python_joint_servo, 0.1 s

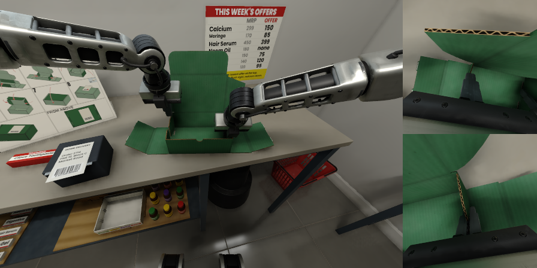R joints 108 27 -120 105 -110 60 -95, 514 -96 19, 47 1 -88, 2 -100 0, 2. L joints 116 29 -115 94 -86 68 -115, 533 118 100, 35 0 -94, 2 -100 1, 0. Torso joints 305. Base. Head 0 42. Camera 123 0 365, 74 0 -67, 0 -100 0
right.servo_j([1.890, 0.476, -2.087, 1.837, -1.916, 1.042, -1.665])
right.gripper.move(0.002)
left.servo_j([2.025, 0.500, -2.003, 1.645, -1.505, 1.182, -2.005])
left.gripper.move(0.000)
torso.move(0.305)
base.move(0.000, 0.000, 0.000)
head.move(0.002, 0.735)

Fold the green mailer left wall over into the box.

right.servo_j([1.882, 0.473, -2.093, 1.836, -1.930, 1.037, -1.655])
right.gripper.move(0.000)
left.servo_j([2.020, 0.621, -1.965, 1.620, -1.384, 1.234, -2.168])
